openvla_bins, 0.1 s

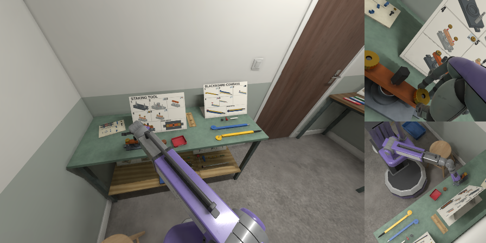R -275 116 891, 0 76 66, -14 -65 75, 17, tips 11 30 121, 24 65 122, 0 60 121, -8 28 64, -17 31 57. Base. Head -10 41. Camera 1544, 0 -76 -66

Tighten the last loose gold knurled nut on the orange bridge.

128 128 128 128 128 128 8 128 128 128 128 128 128 128 128 128 128 128 128 128 128 128 128 128 128 128 128
